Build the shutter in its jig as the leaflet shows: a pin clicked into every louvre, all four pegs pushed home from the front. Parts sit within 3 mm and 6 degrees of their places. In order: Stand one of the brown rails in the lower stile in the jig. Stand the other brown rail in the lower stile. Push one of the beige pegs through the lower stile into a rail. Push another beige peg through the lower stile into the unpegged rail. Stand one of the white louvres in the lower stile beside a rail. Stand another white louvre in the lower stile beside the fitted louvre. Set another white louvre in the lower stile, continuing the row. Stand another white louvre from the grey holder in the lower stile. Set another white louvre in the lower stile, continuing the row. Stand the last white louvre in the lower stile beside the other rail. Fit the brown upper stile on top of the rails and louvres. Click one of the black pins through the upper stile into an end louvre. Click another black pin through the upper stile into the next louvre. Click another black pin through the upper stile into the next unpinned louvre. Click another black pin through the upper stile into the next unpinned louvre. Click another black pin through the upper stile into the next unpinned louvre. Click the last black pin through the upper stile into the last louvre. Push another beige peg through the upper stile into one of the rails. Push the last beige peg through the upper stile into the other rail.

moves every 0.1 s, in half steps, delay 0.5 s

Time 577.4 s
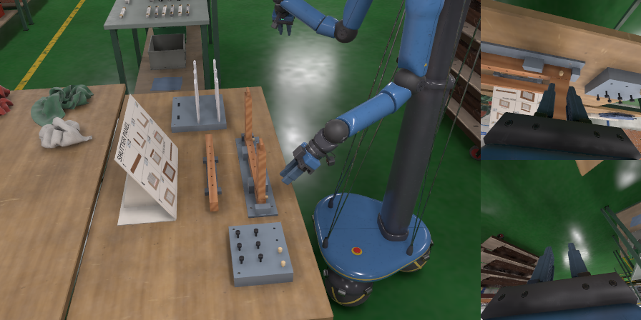C536 R548675749517587547405501532030e604651685 L530717525433574492511500401024e634654571

B501501503
B506505510
B513510521
B520515532
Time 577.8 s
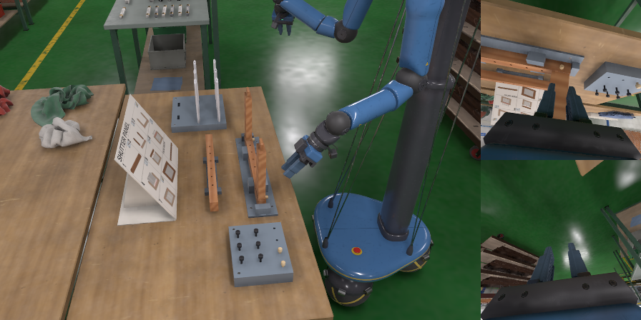C536 R548675749517587547405501532030e604651685 L530713525434575493511500401024e636654571

B525520541
B530524548
B533527553
B534528556
B533528557
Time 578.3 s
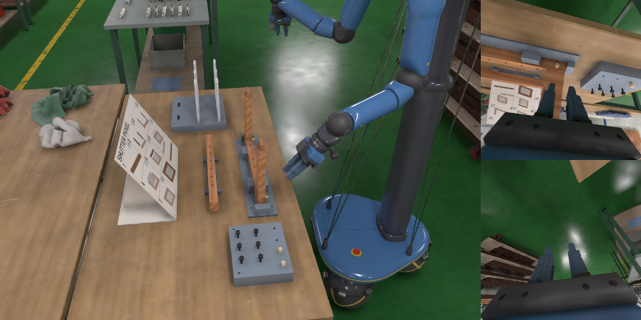C536 R542675745515587547404500529030e599651681 L532712520434574490514499401024e634654569

B532527556
B530526552
L503498500 B527523546
B523518537
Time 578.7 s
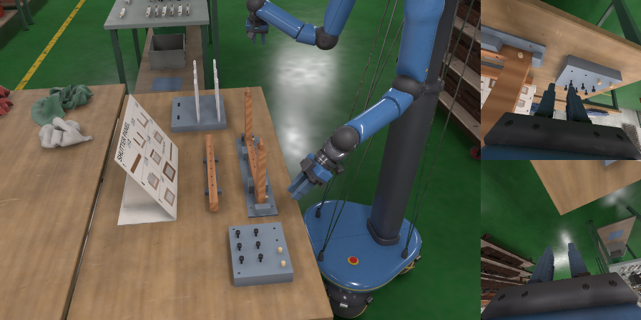C536 R512675717508587549401501515030e578651663 L534713493436575481528500404024e629654557

B518513528
R501500507499500501500 B511508517
R503500509
hold
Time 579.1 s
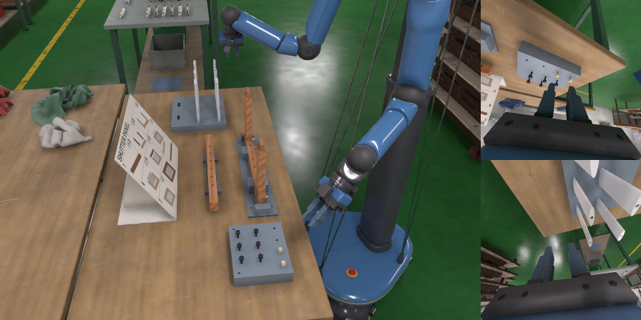C536 R483675680500587550400501498030e558651639 L543713463440575471544500410024e626654543

hold
hold
hold
hold
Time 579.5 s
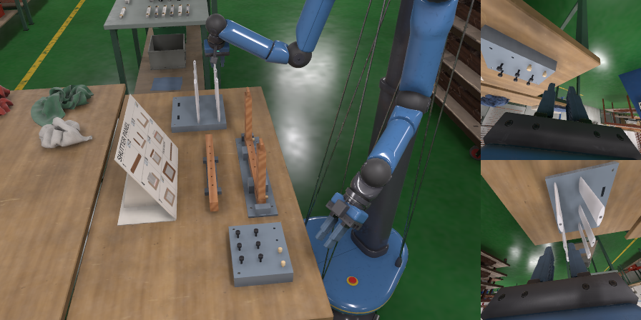C536 R470675658495586550401501489030e549651624 L549713447443575466552500414024e625654535

hold
hold
hold
hold
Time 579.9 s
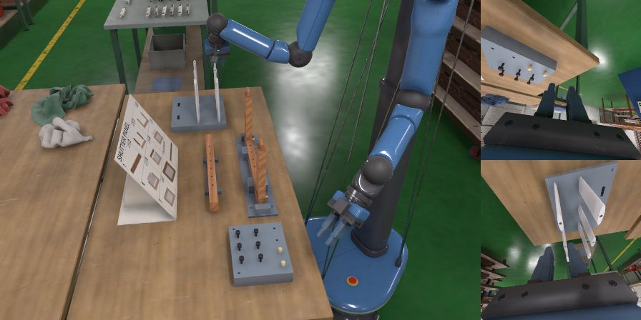C536 R471675660495587549401500489030e549651624 L550712449443574465552500415024e625654535

R499508501
R497518500
R497532500
R496542501
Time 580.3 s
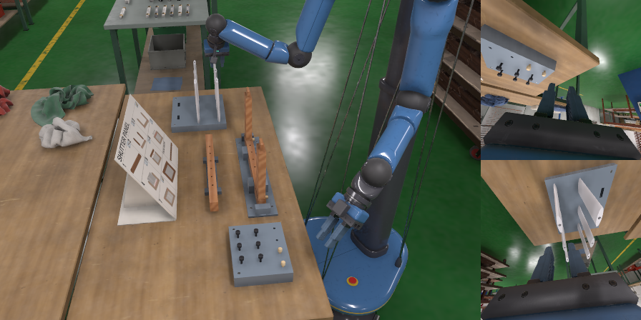C536 R471675659495587550401500489030e549651624 L550713448443575465552500415024e625654535

R497536503
R497522503
R499510501
hold
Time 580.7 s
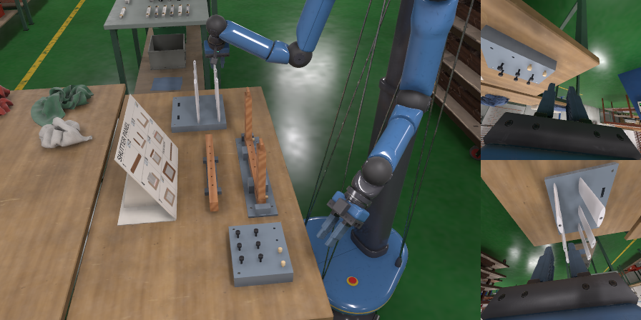C536 R471677660495587550401500489030e549651624 L550713448443575465552500415024e625654535

R500500500
hold
hold
hold
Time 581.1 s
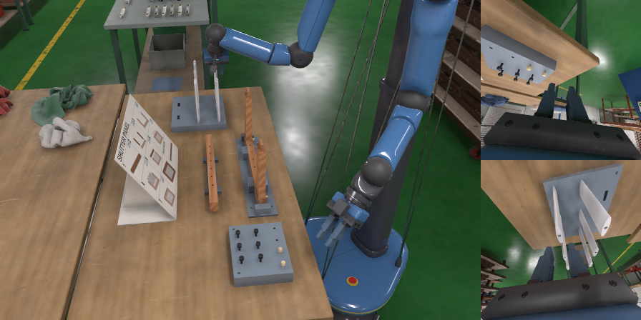C536 R470685660495587550401500489030e550652624 L550713448443575465552500415024e625654535

hold
R500510500
R500520497
R499532496
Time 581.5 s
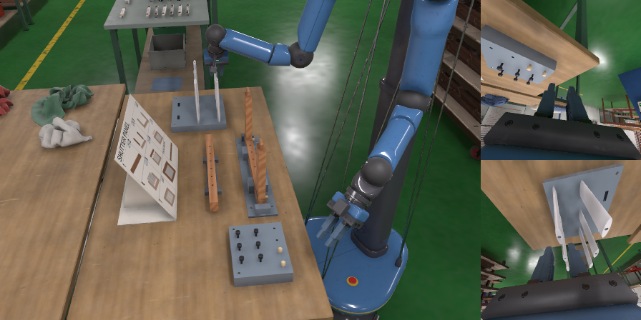C536 R470685660495587550401500489030e550652624 L550713448443575465552500415024e625654535

R499540499500502500500
R500534500
R500524500
R500512500
hold
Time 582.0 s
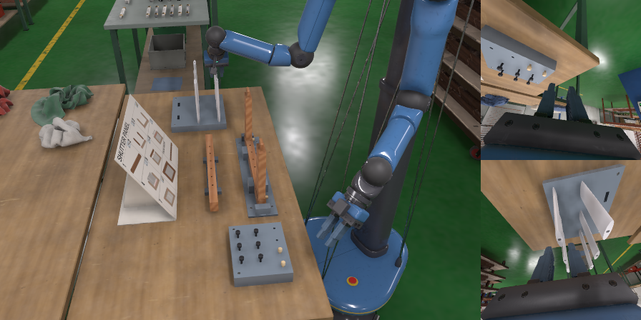C536 R470687660495587550401500489030e551652624 L550713448443575465552500415024e625654535

hold
R500500500500500500470
hold
hold
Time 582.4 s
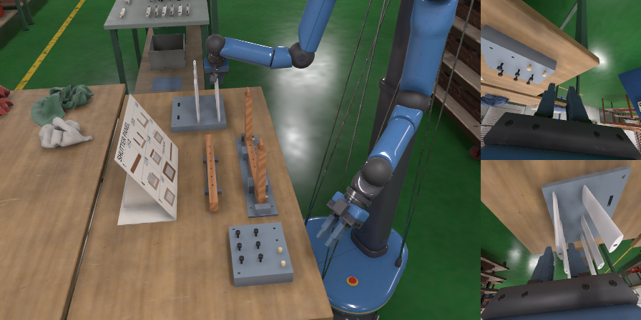C536 R469695660495587550400500490030e551652624 L550713448443575465552500415024e625654535

hold
hold
hold
hold
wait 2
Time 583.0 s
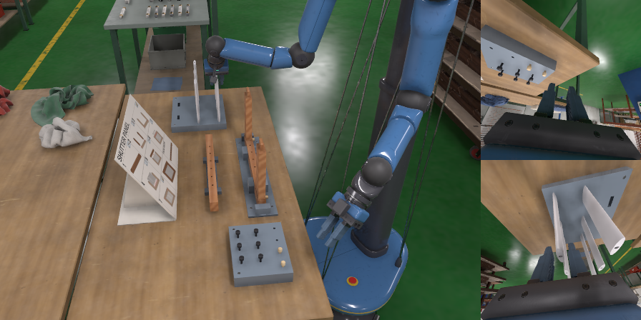C536 R469695660495587550400500490026e551652624 L550713448443575465552500415024e625654535

hold
R500486500
R501470499
R503452492500498500500
R508444476500492500500
R518460447500484500500
R527482419500478500500
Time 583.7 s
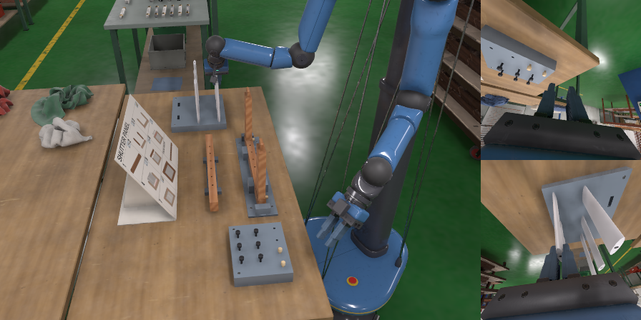C536 R469695660495587550400500490011e551652624 L550713448443575465552500415024e625654535

R530494413500476500500
R527498419500478500500
R524500427500480500500
R523500431500482500500
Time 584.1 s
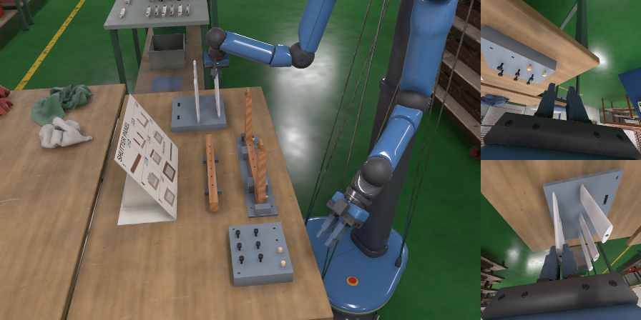C536 R470686657494587549401500487011e552652624 L550713448443575465552500415024e625654535

R521498430497482500500
R521498430499480499500
R521498427500480500500
R523498428500480500500
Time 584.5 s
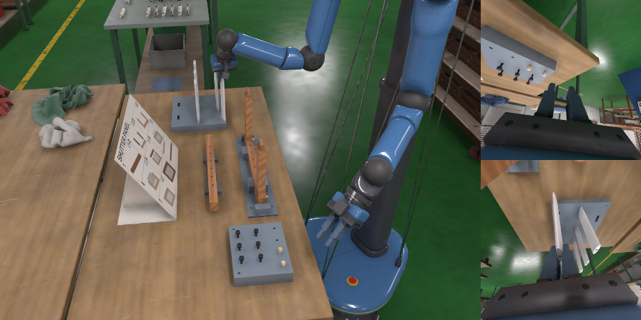C536 R476683639485586548404500471011e561654621 L550713448443575465552500415024e625654535

R521496430500482500500
R521496430499482499500
R523498428499480499500
R521498427500480500500
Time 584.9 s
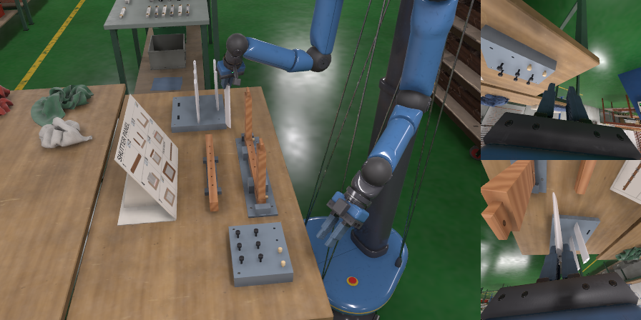C536 R481683624478587545410500457011e567654620 L550713448443575465552500415024e625654535

R520498428499482501500
R520498431497482500500
R523498428499480499500
R524498424500478500500
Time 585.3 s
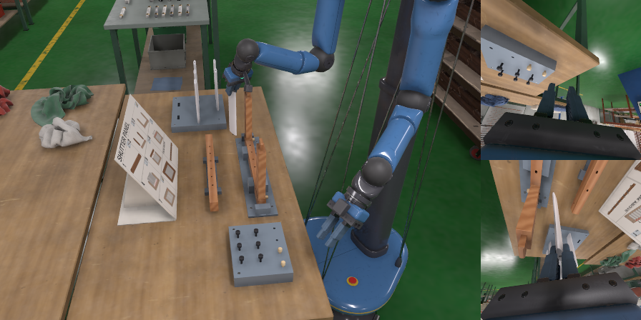C536 R486682608472586542417500444011e569654620 L550713448443575465552500415024e625654535

R520498428500480500500
R520498434499482499500
R521500430499482499500
R523500423500480500500
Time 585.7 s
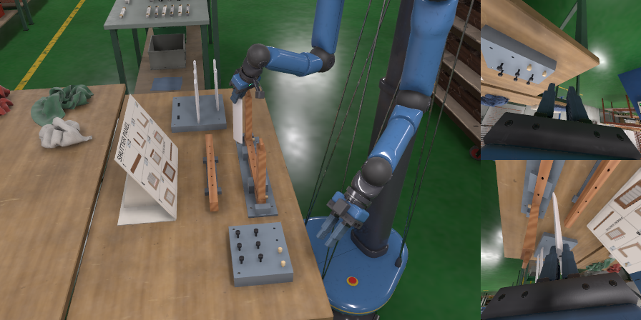C536 R490681592466586537426499433011e569654619 L550713448443575465552500415024e625654535

R524500427500480500500
R523500434500482500500
R524502427499480499500
R527504416499478499500
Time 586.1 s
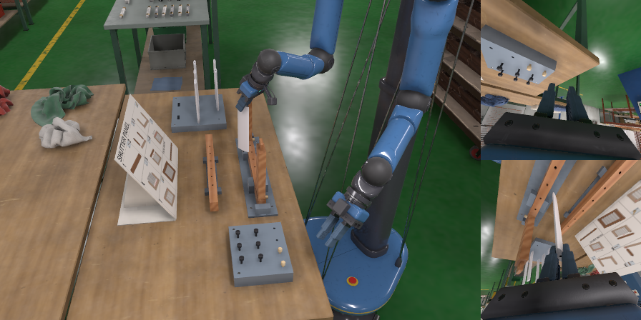C536 R495681576461586531437500422011e568654616 L550713448443575465552500415024e625654535

R529506414500476500500
R527508419500478500500
R518514447499486499500
R508518479499494499500
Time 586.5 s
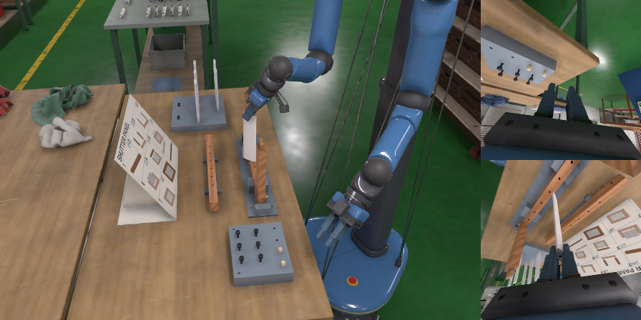C536 R501681560456586526449500414011e566654611 L550713448443575465552500415024e625654535

R502514496
hold
hold
hold
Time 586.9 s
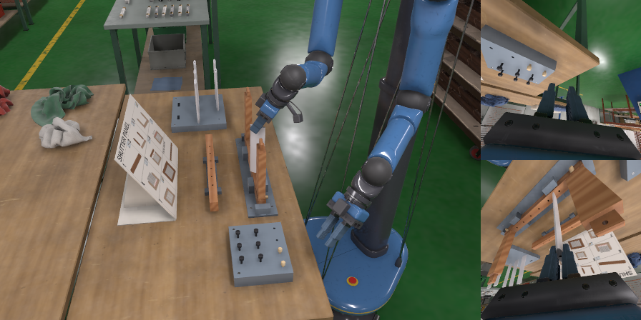C536 R507683542452586518464500407011e564652602 L550713448443575465552500415024e625654535

hold
hold
hold
hold
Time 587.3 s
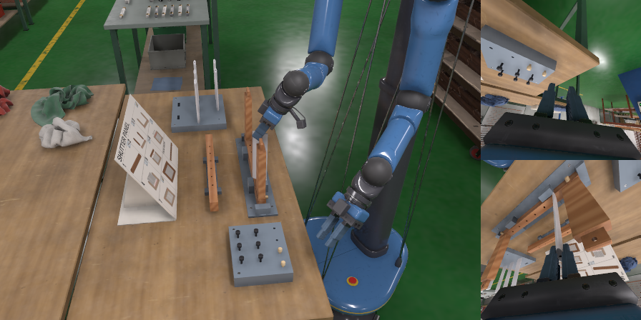C536 R508685539453586516467500406011e564652601 L550713448443575465552500415024e625654535

R499502501
R497506500
R497508500
R497508500
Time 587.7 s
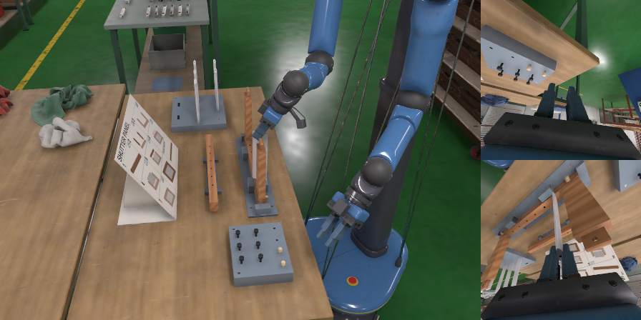C536 R508685539453586517467500406011e564652602 L550713448443575465552500415024e625654535

R497510500
R500510500
R500510500
R500512500
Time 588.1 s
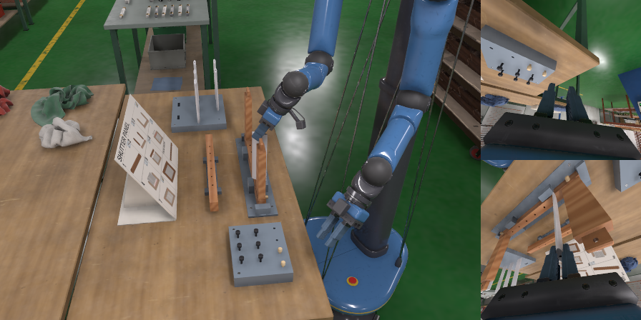C536 R507686539453586517467500406011e564652602 L550713448443575465552500415024e625654535

R500510500
R500508500
R500506500
hold
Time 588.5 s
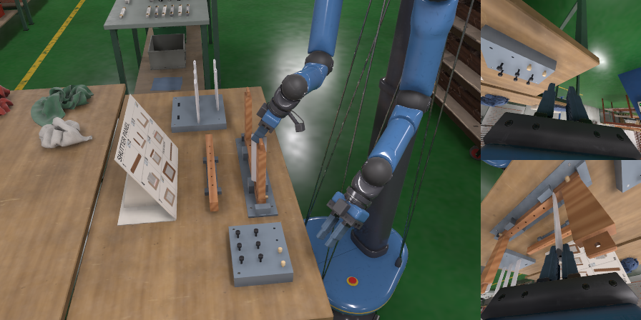C536 R507689539453586517467500406011e564652602 L550713448443575465552500415024e625654535

hold
R500500500
hold
hold
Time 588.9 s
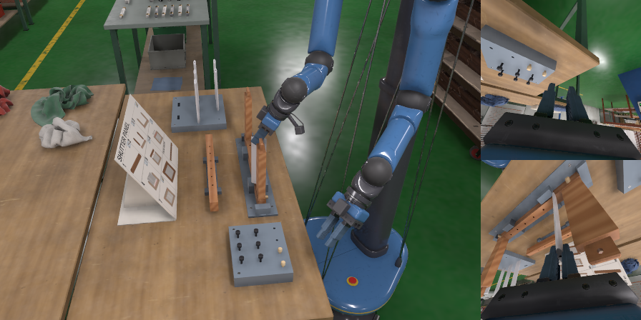C536 R507691539453586517467500406011e564652602 L550713448443575465552500415024e625654535

hold
hold
hold
hold
hold
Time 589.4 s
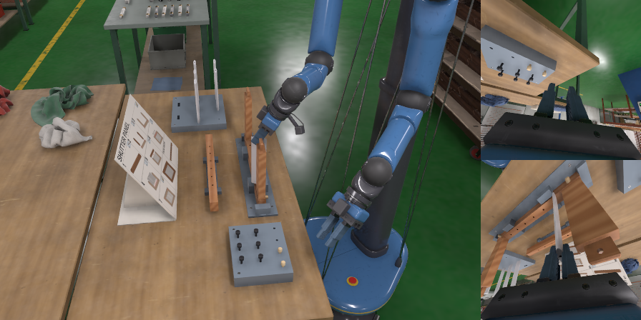C536 R507691539452586517467500406011e564652602 L550713448443575465552500415024e625654535

R500500500500500500511
hold
hold
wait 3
R500488500
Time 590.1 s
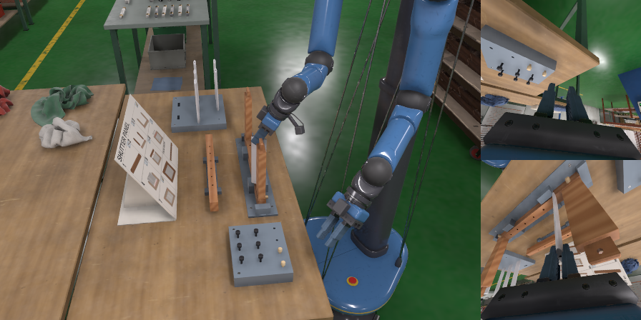C536 R507691539452586517467500406012e564652602 L550713448443575465552500415024e625654535

R500474500500500500508
R500454506
R495440518500504500500
R485458551500512500500
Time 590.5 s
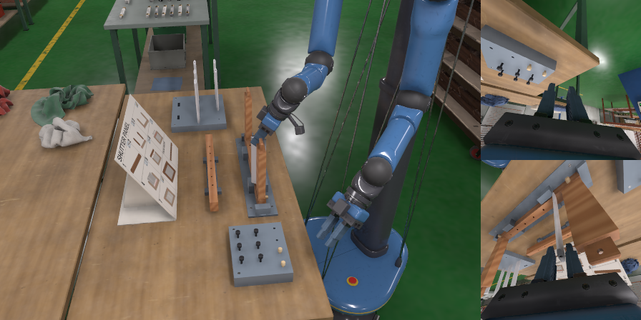C536 R507691539452586517467500406022e564652602 L550713448443575465552500415024e625654535

R476484584500518500500
R471498600500522500500
R472502598501522501500
R477504583501518501500
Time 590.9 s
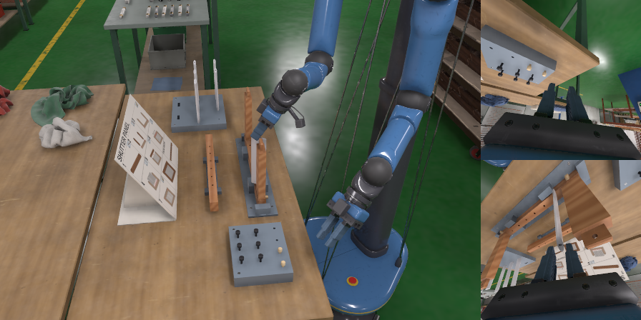C536 R507683539453586516467500406027e564652602 L550713448443575465552500415024e625654535

R480502569500516500500
R479502573500518500500
R476502582501518501500
R479502579501516501500
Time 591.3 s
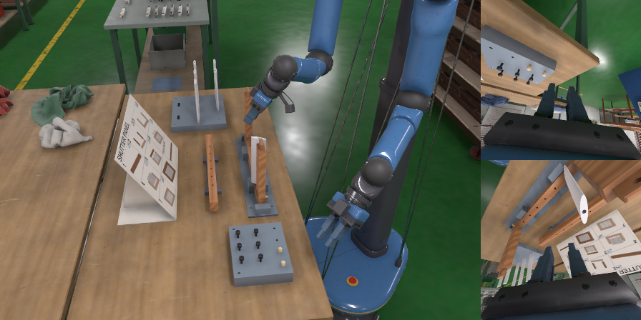C536 R501679557455587522454499411030e565653609 L550713448443575465552500414024e625654535

R482502570503516500500
R479500573501518501500
R477500580500518500500
R479500576500516500500
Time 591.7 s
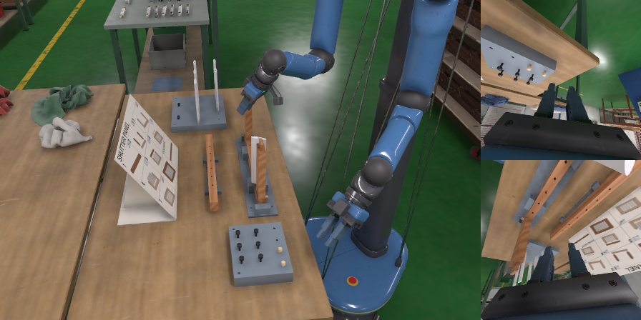C536 R496680575459587528442499418030e568654616 L550713448443575465552500415024e625654535

R480500572501516501500
R480502572501516501500
R479502576500518500500
R479502579500518500500
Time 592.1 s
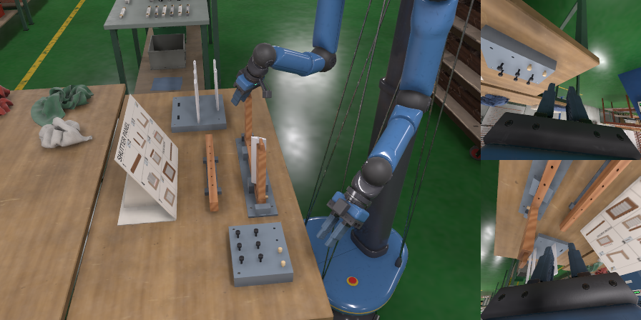C536 R491680592463587533432499426030e571655621 L550713448443575465552500414024e625654535

R477502577501518501500
R479500573503516500500
R480500569501516499500
R480502575500516500500
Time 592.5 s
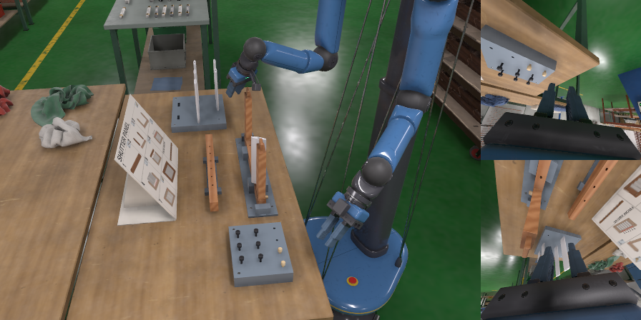C536 R487681608467587538424499435030e573655622 L550713448443575465552500415024e625654535

R477502580501518501500
R480502575501516501500
R482502568500514500500
R479504573500516500500
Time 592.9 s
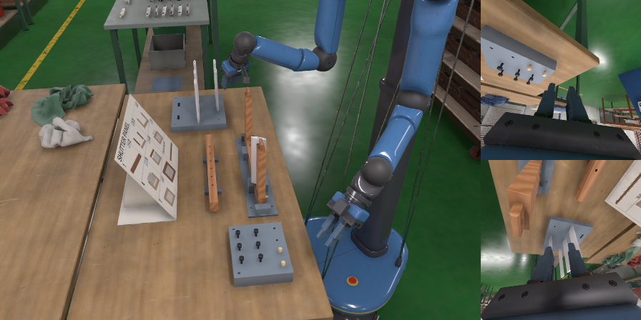C536 R482681625473587542416500446030e572655622 L550713448443575465552500415024e625654535

R478504582501520501500
R480504575501518501500
R482504568501514499500
R480506575501516499500
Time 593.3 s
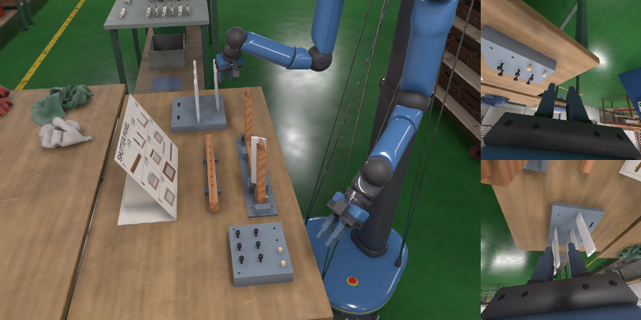C536 R478682642478587545410499457030e567654622 L550713448443575465552500414024e625654535

R478506587500520500500
R478506590500520500500
R480508583500518500500
R483506560501514501500
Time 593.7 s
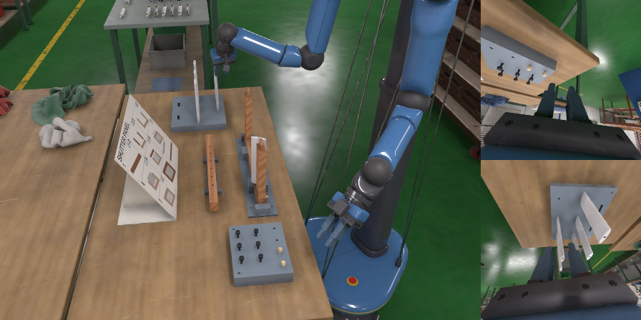C536 R473683658484587547405499469030e560654623 L550713448443575465552500414024e625654535

R489502535501508501500
R495500515501504501500
hold
R501498499500500500500
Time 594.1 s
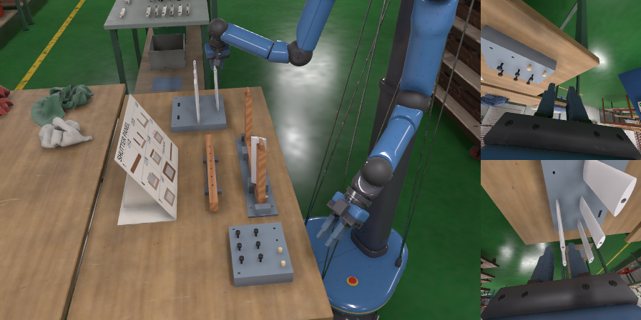C536 R469685677492587549401500483030e550652628 L550713448443575465552500414024e625654535

hold
hold
hold
hold
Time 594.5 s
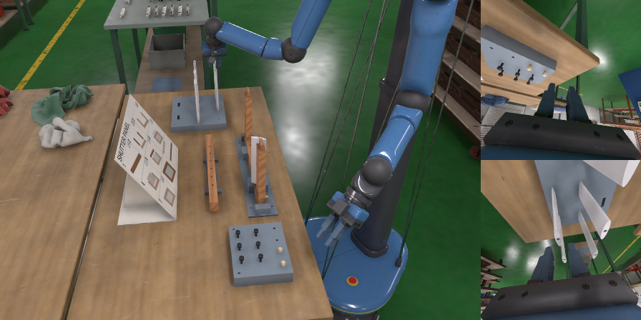C536 R467686684494587550401500489030e545650631 L550713448443575465552500415024e625654535

R500508500
R501520501500502500500
R501532501
R501538501
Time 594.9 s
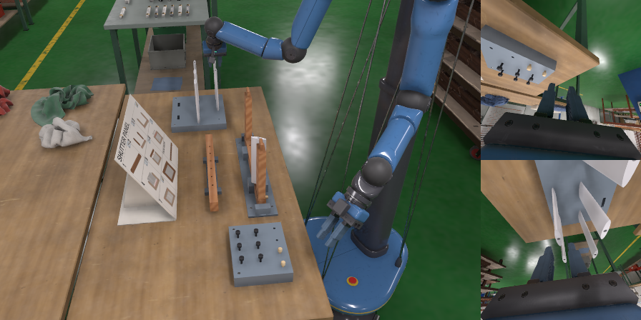C536 R467686684494587550401500489030e545650631 L550713448443575465552500415024e625654535

R501532501
R500522500
R500512500
hold
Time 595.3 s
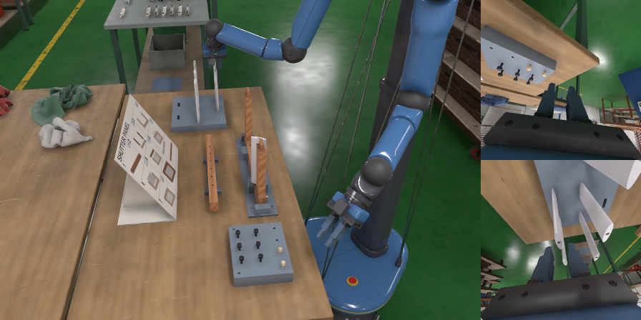C536 R467689684495587550401500490030e545650631 L550713448443575465552500415024e625654535

hold
R500498500500500500470
hold
R500500500
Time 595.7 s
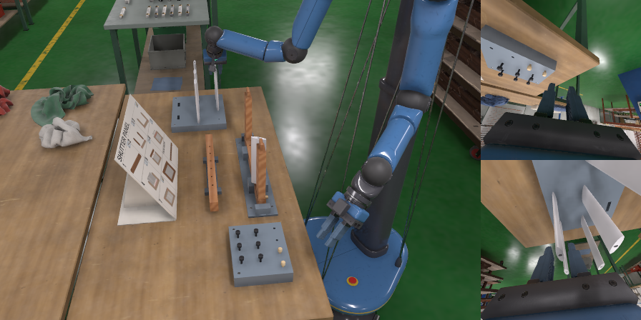C536 R467695685495587550400500490030e546650631 L550713448443575465552500415024e625654535

hold
hold
hold
hold
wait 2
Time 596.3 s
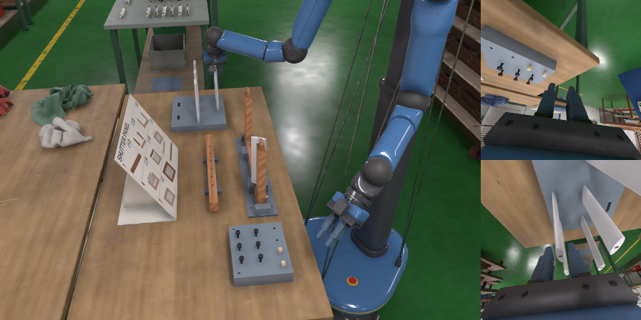C536 R467695685495587550401500490026e546650631 L550713448443575465552500415024e625654535

hold
R500488500
R501472499
R502452490499498499500
R505444476499494499500
R515462444500486500500
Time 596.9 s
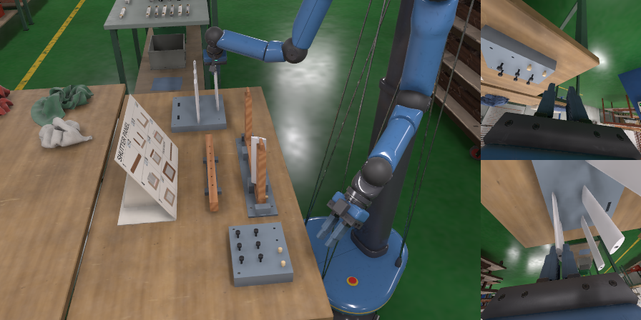C536 R467695685495587550401500490011e546650631 L550713448443575465552500415024e625654535

R524488416500480500500
R526500406500478500500
R525502410499478499500
R520502423499480499500
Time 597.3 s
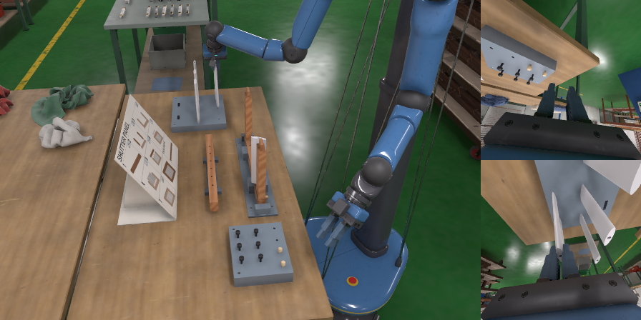C536 R467688683494587549401500489011e546650631 L550713448443575465552500415024e625654535

R517502434500482500500
R519502427500482500500
R522500418499480499500
R520496425499482499500
